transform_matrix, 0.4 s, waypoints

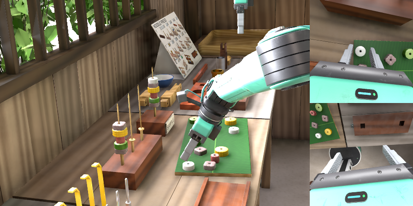R 471 -381 310, 0 0 -100, 0 -100 0, 110. L 617 175 64, 49 -6 -87, -12 -99 0, 44. Camera 476 1330 608, 18 -93 -32, -98 -17 -6
right matrix: 1.000 -0.001 -0.002 0.471 -0.001 -1.000 -0.001 -0.381 -0.002 0.001 -1.000 0.310; gripper: 0.110
left matrix: 0.861 -0.123 0.493 0.617 -0.108 -0.992 -0.060 0.175 0.497 -0.002 -0.868 0.064; gripper: 0.044

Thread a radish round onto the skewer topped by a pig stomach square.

right matrix: 1.000 0.000 -0.002 0.472 0.000 -1.000 0.000 -0.381 -0.002 0.000 -1.000 0.310
left matrix: 0.861 -0.123 0.493 0.618 -0.108 -0.992 -0.060 0.175 0.497 -0.002 -0.868 0.044
